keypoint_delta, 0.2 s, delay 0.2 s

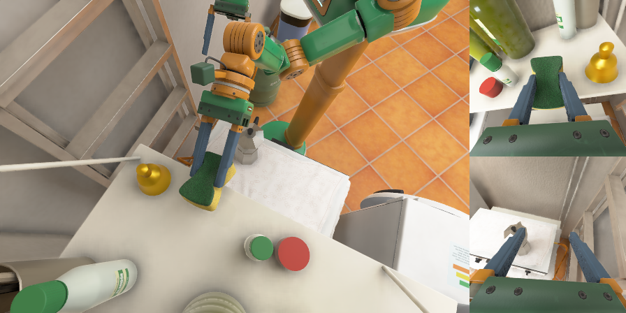R -28 479 475, -24 56 -79, -96 1 29, 80. L -40 384 110, -26 48 -84, -88 23 41, 39. Camera 849, 2 94 35, 100 -2 0

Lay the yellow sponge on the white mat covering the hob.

R500500501501500500501500500 L508515522508494492500492498
